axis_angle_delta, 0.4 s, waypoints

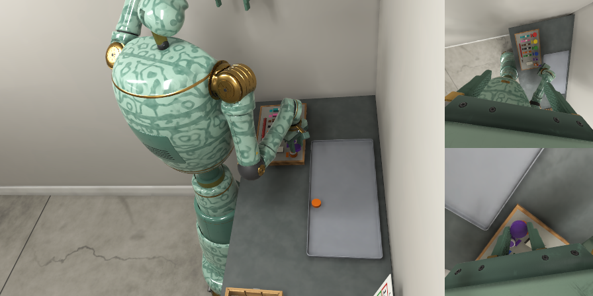R 244 -284 84, 0 0 -100, -96 27 0, 34. L 345 -47 637, 0 0 -100, 0 -100 0, 110. Base. Camera -741 -917 1390, 48 51 -72, 53 -82 -23

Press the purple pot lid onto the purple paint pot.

right position: 4.9 3.9 -0.7; rotation: 0.03 -0.02 1.00 8.7; gripper: 2.3
left position: 0.0 0.0 0.0
base: 0.0 0.0 0.0
